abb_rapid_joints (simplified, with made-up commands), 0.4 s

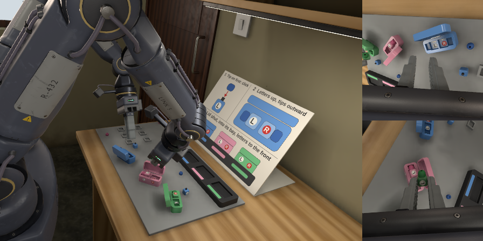R joints -5 29 -10 109 28 46 31, 433 -112 101, 0 57 -82, 81 48 33, 15. L joints 7 32 21 113 -2 34 7, 412 46 93, 0 -50 -86, 9 86 -50, 20. Torso joints 439. Base. Camera 131 -673 531, 49 76 -43, 87 -48 13
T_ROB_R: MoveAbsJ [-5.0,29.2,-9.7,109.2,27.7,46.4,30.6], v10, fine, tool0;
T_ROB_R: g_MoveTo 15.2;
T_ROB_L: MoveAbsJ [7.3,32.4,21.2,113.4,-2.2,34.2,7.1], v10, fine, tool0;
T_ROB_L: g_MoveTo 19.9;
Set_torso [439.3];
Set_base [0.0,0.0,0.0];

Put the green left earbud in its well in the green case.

T_ROB_R: MoveAbsJ [-5.4,27.7,-6.7,106.9,6.0,45.7,0.8], v100, fine, tool0;
T_ROB_R: g_MoveTo 9.4;
T_ROB_L: MoveAbsJ [2.5,27.1,7.8,118.6,-24.0,38.3,4.5], v300, fine, tool0;
